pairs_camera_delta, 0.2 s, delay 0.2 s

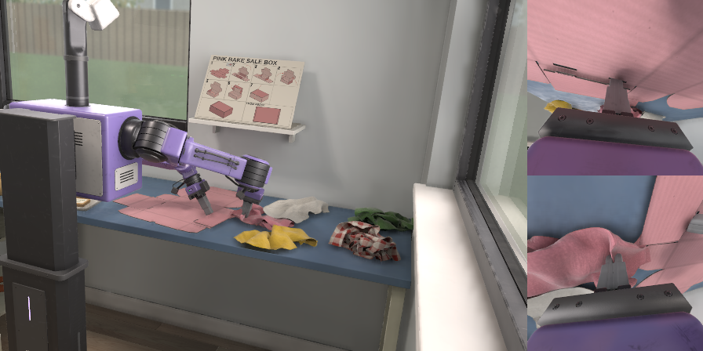R -70 149 1802, -20 84 51, -93 -32 16, 3. L -217 141 1812, 44 89 8, 31 -23 92, 0. Base. Camera 629, 7 -96 -25

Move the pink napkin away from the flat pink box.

R: position x=+15 y=+4 z=+0 rotation rx=-0.6 ry=+0.6 rz=-1.9 grip=-3 | L: position x=-8 y=+15 z=+10 rotation rx=+0.4 ry=-0.9 rz=+2.4 grip=+1 | base forward=+0 left=+0 turn_left=+0.0
